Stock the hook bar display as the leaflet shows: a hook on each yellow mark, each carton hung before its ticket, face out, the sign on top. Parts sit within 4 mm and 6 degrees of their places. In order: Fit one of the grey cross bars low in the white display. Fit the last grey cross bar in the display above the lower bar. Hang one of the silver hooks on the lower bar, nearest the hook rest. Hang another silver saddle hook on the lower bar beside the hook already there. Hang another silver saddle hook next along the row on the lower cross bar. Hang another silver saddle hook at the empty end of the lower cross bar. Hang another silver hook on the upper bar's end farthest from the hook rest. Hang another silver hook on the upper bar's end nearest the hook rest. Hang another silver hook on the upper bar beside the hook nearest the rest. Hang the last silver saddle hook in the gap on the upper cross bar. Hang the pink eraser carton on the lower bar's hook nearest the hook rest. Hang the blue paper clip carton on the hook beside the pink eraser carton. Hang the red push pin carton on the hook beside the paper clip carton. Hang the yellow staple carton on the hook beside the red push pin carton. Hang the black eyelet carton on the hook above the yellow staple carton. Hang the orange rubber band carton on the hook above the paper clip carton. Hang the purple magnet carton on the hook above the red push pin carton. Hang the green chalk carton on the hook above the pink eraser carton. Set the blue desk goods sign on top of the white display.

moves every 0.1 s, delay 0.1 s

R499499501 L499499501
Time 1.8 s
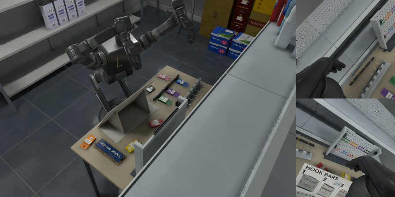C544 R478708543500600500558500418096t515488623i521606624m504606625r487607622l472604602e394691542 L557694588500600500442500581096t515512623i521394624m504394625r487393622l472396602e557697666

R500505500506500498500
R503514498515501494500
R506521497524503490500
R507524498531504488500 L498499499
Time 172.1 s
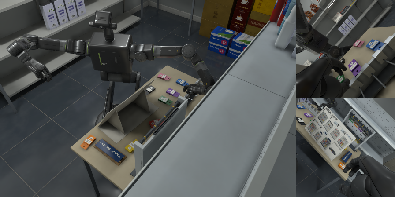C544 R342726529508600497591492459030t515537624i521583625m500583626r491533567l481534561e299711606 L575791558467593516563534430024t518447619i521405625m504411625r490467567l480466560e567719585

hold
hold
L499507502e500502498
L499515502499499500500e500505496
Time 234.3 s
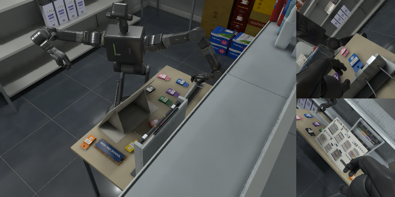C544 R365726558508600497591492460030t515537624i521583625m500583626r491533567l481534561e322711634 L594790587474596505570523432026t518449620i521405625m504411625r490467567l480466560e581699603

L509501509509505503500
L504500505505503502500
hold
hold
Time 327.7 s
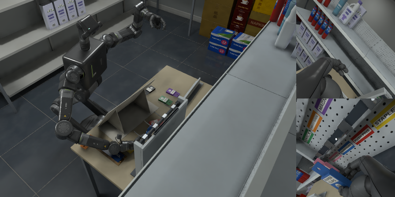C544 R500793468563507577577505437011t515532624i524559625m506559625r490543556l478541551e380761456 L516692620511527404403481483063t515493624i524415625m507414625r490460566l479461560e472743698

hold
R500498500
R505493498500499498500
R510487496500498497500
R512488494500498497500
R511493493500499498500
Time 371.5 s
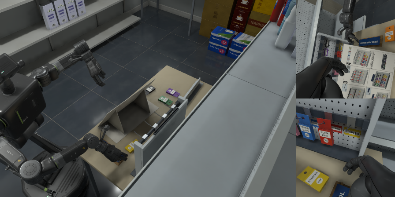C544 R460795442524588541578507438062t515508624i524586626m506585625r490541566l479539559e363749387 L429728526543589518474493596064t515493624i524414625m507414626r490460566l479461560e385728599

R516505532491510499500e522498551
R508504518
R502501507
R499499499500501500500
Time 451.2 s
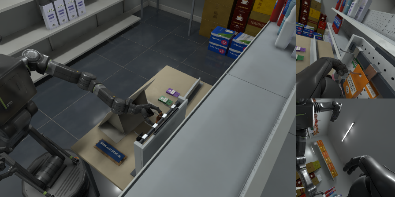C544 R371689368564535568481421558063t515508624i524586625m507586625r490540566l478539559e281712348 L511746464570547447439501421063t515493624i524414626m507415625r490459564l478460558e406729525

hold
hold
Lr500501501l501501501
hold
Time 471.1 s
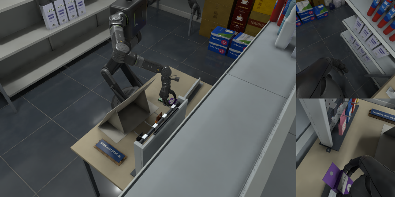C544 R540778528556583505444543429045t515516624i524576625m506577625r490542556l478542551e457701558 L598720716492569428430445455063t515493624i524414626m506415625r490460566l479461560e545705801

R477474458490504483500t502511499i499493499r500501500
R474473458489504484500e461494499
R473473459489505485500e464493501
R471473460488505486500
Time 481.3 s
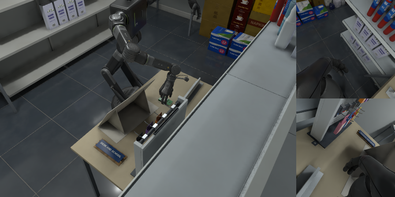C544 R533785540500600507445506417063t515507625i523585625m506586625r490540566l479539559e472703562 L598720716492569428430445455063t515493624i524414626m506415625r490460566l479461560e545704801

R501526550507502517500
R498522544506502514500
R497518536505502511500
R497510520502501507500
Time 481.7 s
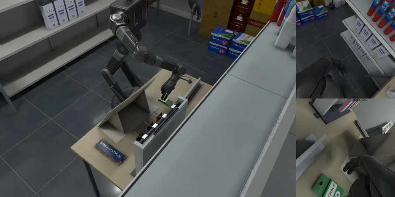C544 R533795559479596517442501419063t515507625i523585625m506586625r490540566l479539559e486712571 L598720716492569428430445455063t515493624i524414626m506415625r490460566l479461560e545704801

hold
R498500500
hold
hold
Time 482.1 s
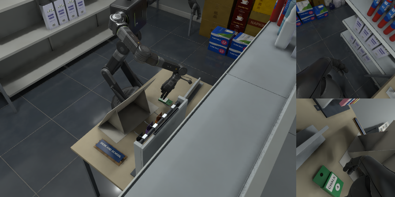C544 R532797563474595518441499419063t515507625i523585625m506586625r490540566l479539559e490715574 L598720716492569428430445455063t515493624i524414626m506415625r490460566l479461560e545704801

hold
hold
R499500499
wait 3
R497509500501500499500
R495518500501499499500e501507502
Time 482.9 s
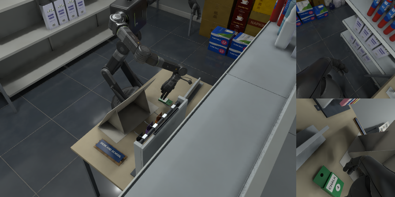C544 R532797563475595518441499419063t515507625i523585625m506586625r490540566l479539559e490715574 L598720716492569428430445455063t515493624i524414626m506415625r490460566l479461560e545704801

R495523499
R497519499
R499517500
R499514500
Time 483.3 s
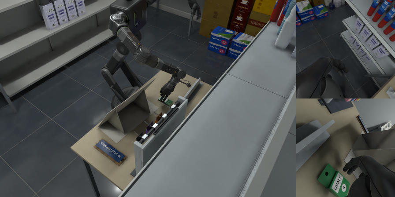C544 R531805563475595518442501419063t515507625i523585625m506586625r490540566l479539559e490718576 L598720716492569428430445455063t515493624i524414626m506415625r490460566l479461560e545705801

R499509500
hold
hold
Rt500502500i501497500m500497500
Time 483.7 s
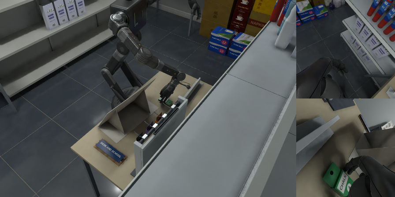C544 R531809563475595518442500419063t515507625i523586625m506586625r490540566l479539559e491721578 L598720716492569428430445455063t515493624i524414626m506415625r490460566l479461560e545705801

Rt500504500i501495500m500495500
Rm500495500
R499500500t500504500i500495500m500495500
Rt500503500i500495500m500495500
Rt500504500i500495500m500495500
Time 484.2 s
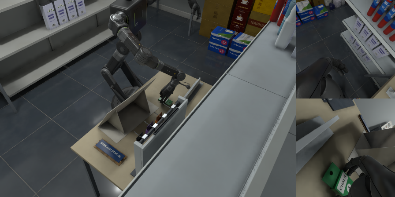C544 R531809563475595518442500419056t515511625i524583625m506580625r490540566l479539559e491721578 L598720716492569428430445455063t515493624i524414626m506415625r490460566l479461560e545705801

Rt500504500i500495500m500495500
Rt500504500i500495500m500495500
Rt500499500i500495500m500500499
Ri500495500m500501500
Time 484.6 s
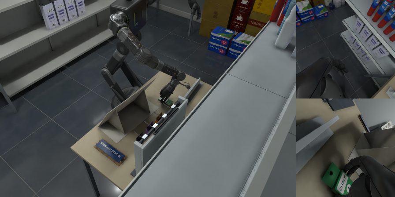C544 R531809563475595518442500419049t515514625i523580625m506576626r490540566l479539559e491721578 L598720716492569428430445455063t515493624i524414626m506415625r490460566l479461560e545705801

Ri500495500
Ri500495500
Ri501495500
Ri501495500
Rt500502500i500499500m500499500
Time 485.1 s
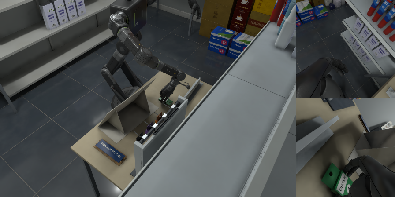C544 R531809563475595518442500419049t515512625i523576626m506577626r490540566l479539559e491721578 L598720716492569428430445455063t515493624i524414626m506415625r490460566l479461560e545705801

Rt500507499i500498499m500496499r500500499
Rt501511499i499496499m500494499r500500497l500500498
Rt501512498i500494499m500494498l501500497
Rr500500497
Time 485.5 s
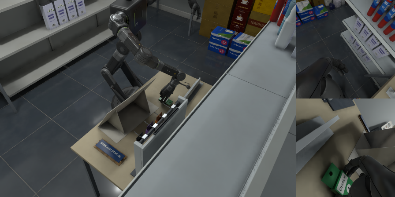C544 R531809563475595518442500419046t515514624i523576625m506576625r490540565l479539559e491721578 L598720716492569428430445455063t515493624i524414626m506415625r490460566l479461560e545705801

Rt500511498i500492499m500493498r500500497l501501497
Rt500511499r500500497
Rr500500497l500500498
Rr500500497l500500498
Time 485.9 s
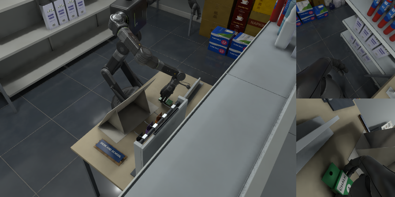C544 R531809563475595518442500419045t515515624i524575625m507575625r490540561l479540555e491721578 L598720716492569428430445455063t515493624i524414626m506415625r490460566l479461560e545705801

hold
Rr500501497l500501498
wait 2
R500488498500500499500r500501499l500501499
R501476493499500498500
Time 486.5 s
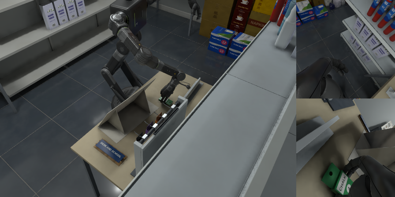C544 R531809563475595518442500419045t515514624i524575625m507575625r490541557l479541552e491721578 L598720716492569428430445455063t515493624i524414626m506415625r490460566l479461560e545705801

R506467480496501494500
R509465468493501490500t501512499m499495499r499501499
R512463460490502486500e486474483
R511461458489503484500e483474482
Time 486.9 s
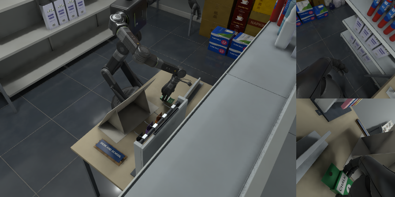C544 R534798556482598513441500419045t515514624i524574625m507574625r490542556l478542551e487714572 L598720716492569428430445455063t515493624i524414626m506415625r490460566l479461560e545705801

R510461461489504483500e479476483
R507461465490504482500e476479483
R504463470490504482500e475480485
R501465474490505482500
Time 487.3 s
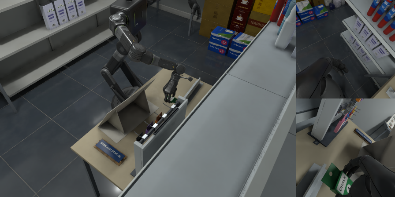C544 R539783540505600499438502422045t515514624i524574625m506574625r490542556l478542551e480705566 L598720716492569428430445455063t515493624i524414626m506415625r490460566l479461560e546705801

R498467478491505481500
R495469482492505481500
R491471485492505481500
R489473488492504481500
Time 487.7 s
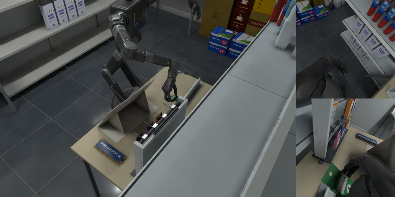C544 R540770530529594485434509425045t515514624i524574625m506574625r490542556l478542551e468699560 L598720716492569428430445455063t515493624i524414626m506415625r490460566l479461560e545705801

R486476490492503481500
R484478491493503482500
R483481492494502485500
R484485493495501488500
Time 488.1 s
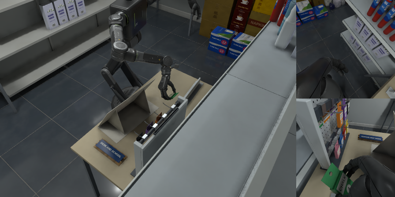C544 R536760525551582473434518427045t515514624i524574625m506574625r490542556l478542551e453697557 L598720716492569428430445455063t515493624i524414626m506415625r490460566l479461560e545705801

R484487493495501489500
R482488490494500489500
R478488485492500489500
R474489479490499490500
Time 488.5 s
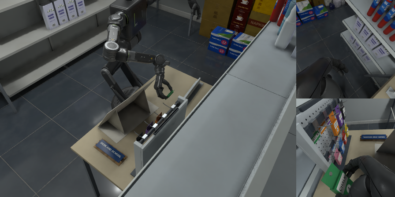C544 R530754521563570467436523427045t515514624i524574625m506574625r490542556l478542551e441697556 L598720716492569428430445455063t515493624i524414626m506415625r490460566l479461560e545705801

R472490471489499493500
R472491464487498496500
R474492457486499499500
R477493454486500501500
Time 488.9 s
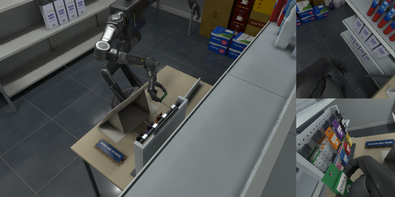C544 R520749510570558458439518422045t515514624i524574625m506574625r490542556l478542551e428697558 L597720716492569428430445455063t515493624i524414626m506415625r490460566l479461560e545705801

R482495456488501503500
R487496464490501504500
R493498479494501503500
R498498492
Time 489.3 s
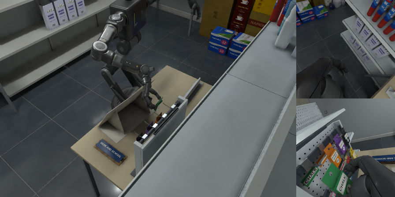C544 R512747493568552449439503421045t515514624i524574625m506574625r490542556l478542551e425698559 L597720716492569428430445455063t515493624i524414626m506415625r490460566l479461560e545705801

hold
R500499501
hold
hold
hold
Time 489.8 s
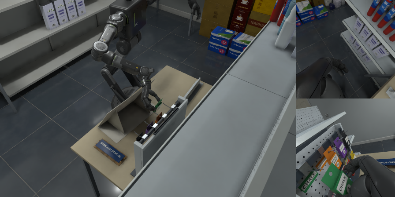C544 R511747491568552448439500421045t515514624i524574625m506574625r490542556l478542551e425698558 L597720716492569428430445455063t515493624i524414626m506415625r490460566l479461560e545705801

R501499501
hold
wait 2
R502492497498500499500
R505486493497500498500
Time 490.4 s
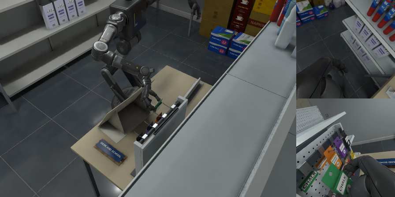C544 R512747491568552448439500421045t515514624i524574625m506574625r490542556l478542551e425698558 L597720716492569428430445455063t515493624i524414626m506415625r490460566l479461560e545705801

R508487491498500498500
R509493492499500498500
R509498493
R509501493
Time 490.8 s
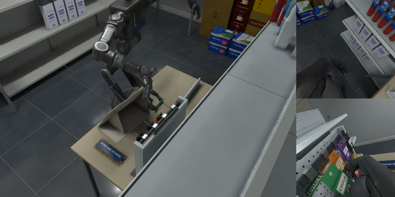C544 R514743487569549446439500421045t515514624i524574625m506574625r490542556l478542551e427698558 L597720716492569428430445455063t515493624i524414626m506415625r490460566l479461560e545705801

R509503493
R510504493e513499498
R512503492
R513501490
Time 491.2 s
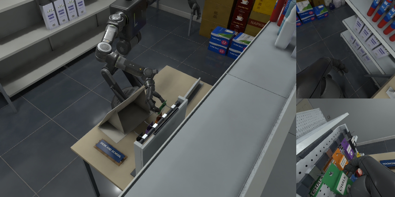C544 R518745485569548446439500421045t515514624i524574625m506574625r490542556l478542551e432699557 L597720716492569428430445455063t515493624i524414626m506415625r490460566l479461560e545705801

R511502491
R509503494
hold
hold
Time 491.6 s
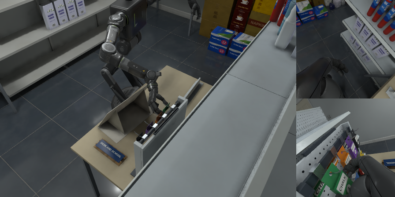C544 R523746481569548446439500421045t515514624i524574625m506574625r490542556l478542551e438700557 L597720716492569428430445455063t515493624i524414626m506415625r490460566l479461560e546705800

R499499500
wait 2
Rt500506500i499497500m500497500
Rt500501500i500499500m500499500
Rt500499500i500501500m500501500
Rt500499500i500502500m500502500
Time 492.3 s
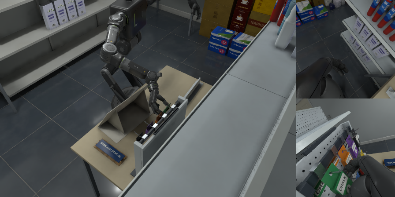C544 R523746481569548446439500421046t515513625i523574625m506575626r490542556l478542551e439700557 L597720716492569428430445455063t515493624i524414626m506415625r490460566l479461560e546705800

Rt500498500i500503500m500503500
Rt500498500i500503500m500503500
Rt500493500i500509500m500509500r500500503l500499501
Rt500496500r500499504l501498505
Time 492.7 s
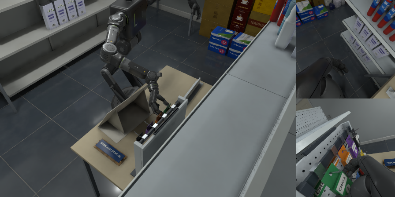C544 R523746481569548446439500421051t515511625i524577625m506578626r490542556l478542551e439700557 L597720716492569428430445455063t515493624i524414626m506415625r490460566l479461560e546705800

Rr501497504l500499504
Rr500499505l500499503
Rt500501500i500501500r500500504l500500502
Rr500500504
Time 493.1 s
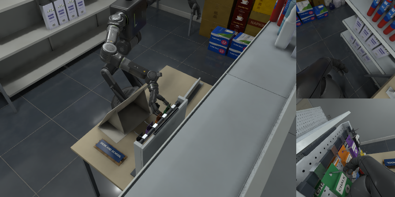C544 R523746481569548446439500421063t515507625i524585625m506585626r490540561l478540555e439700557 L597720716492569428430445455063t515493624i524414626m506415625r490460566l479461560e546705801

Rr500500502l501500502
Rr500500502
Rl500500502
hold
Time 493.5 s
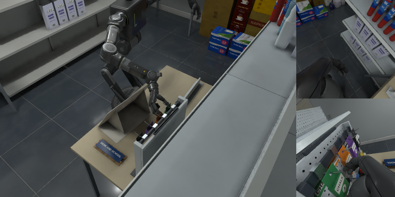C544 R523746481569548446439500421063t515508625i524586625m506585626r490540565l479540558e439700557 L597720716492569428430445455063t515493624i524414626m506415625r490460566l479461560e546705801

Rl500500501
hold
hold
Rl501499501
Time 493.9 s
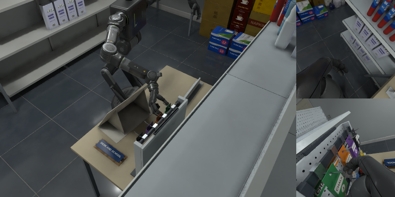C544 R523746481569548446439500421063t515508625i524586625m506585626r490540566l478540559e439700557 L597720716492569428430445455063t515493624i524414626m506415625r490460566l479461560e546705800

hold
hold
hold
hold
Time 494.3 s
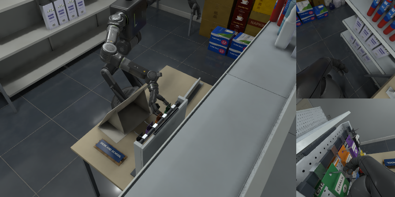C544 R523746481569548446439500421063t515508625i524586625m506585626r490540566l479539560e439700557 L597720716492569428430445455063t515493624i524414626m506415625r490460566l479461560e546705800

R504500499501500501500
R508500497501500502500
R510500496501500502500
R509501497501500502500
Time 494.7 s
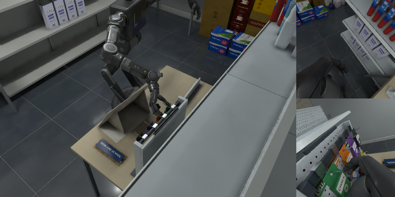C544 R524747480568550447438500421063t515508625i524586625m506585626r490540566l479539560e440700557 L597720716492569428430445455063t515493624i524414626m506415625r490460566l479461560e546705800

R505500498
hold
hold
R500499501
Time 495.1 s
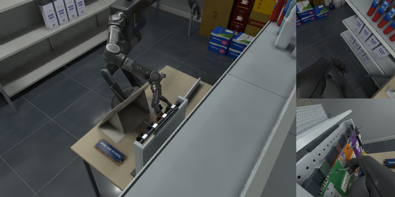C544 R527747479567552447438500421063t515508625i524586625m506585626r490540566l479539560e444700556 L597720716492569428430445455063t515493624i524414626m506415625r490460566l479461560e546705800

hold
Rt500504500i500495500m500495500
hold
Rt500504500i500495500m500495500
Rt500504500i500495500m500495500
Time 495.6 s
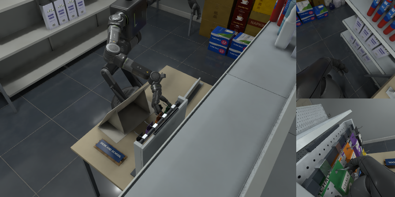C544 R527747479567551447438500421055t515511625i524581625m506581626r490540566l479539560e444700557 L597720716492569428430445455063t515493624i524414626m506415625r490460566l479461560e546705800

Rt500504500i500495500m500495500
Ri500495500m500495500
Rt500504500i500495500m500495500
Rt500501500i500499500m500499500
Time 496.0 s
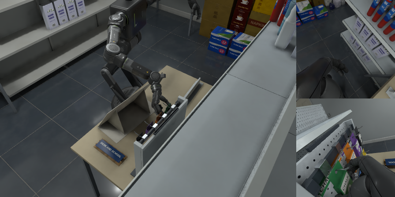C544 R527747479567551447438500421048t515514625i524577626m506576626r490540566l479539560e444700557 L597720716492569428430445455063t515493624i524414626m506415625r490460566l479461560e546705800

Rt500506499i500498500m500498499r500500499l500501499
Rt501511498i500497499m500497498r500500497l500500497
Rt501512498i499495499m500495498l501500497
Rr500500497l501500497
Rt501511499i499493499m500493499r500500497l501501497
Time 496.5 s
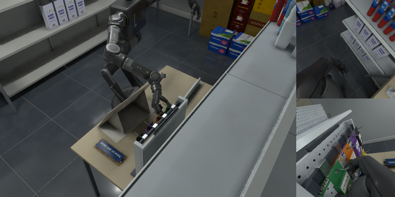C544 R527747479567551447438500421046t515516624i524576625m506576625r490540563l479539557e444700557 L597720716492569428430445455063t515493624i524414626m506415625r490460566l479461560e546705800

hold
Rr500500497l500500498
Rt500512499r500500497l500500498
hold
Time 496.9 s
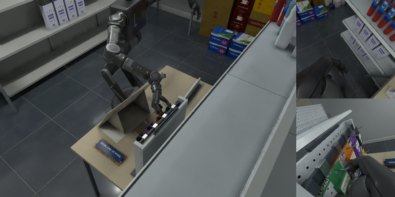C544 R527747479567551447438500421045t515515624i523575625m506575625r490540560l479540554e444700557 L597720716492569428430445455063t515493624i524414626m506415625r490460566l479461560e546705800

hold
Rr500501498l500501498
R499498500
R498497500498501500500
R498497499496501500500t501512498r499501499l500501499e498506501
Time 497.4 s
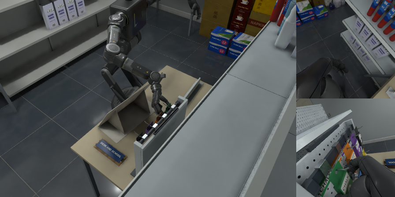C544 R527747479567551447438500421045t515515625i523575625m506575625r490541557l479541551e444700557 L597720716492569428430445455063t515493624i524414626m506415625r490460566l479461560e546705800

R498498499496501500500e499508501
R498500499497500500500e498508501
R499499500498500500500r500502499e500503500
hold
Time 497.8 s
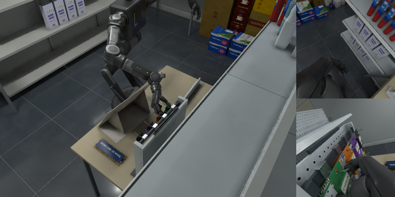C544 R526747478567549444438496422045t515515624i523575625m506575625r490542556l478542551e443703557 L597720716492569428430445455063t515493624i524414626m506415625r490460566l479461560e545705801

hold
hold
Rt501509499i500496500m500496499
Rt500503500i500499500m500498500
Rt500499500i500501500m500501500
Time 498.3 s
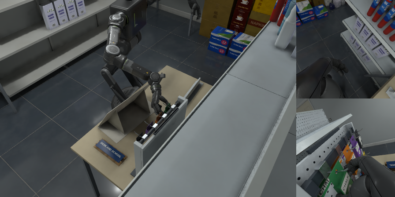C544 R526747478567549444438495422045t515515624i523576625m506575625r490543555l478542551e443703557 L597720716492569428430445455063t515493624i524414626m506415625r490460566l479461560e545705801

Rt500499500i500501500m500501500
Rt500498500i500502500m500502500
Rt500498500i500502500m500502500
Rt500495500i500506500m500507500r500499501l500499501
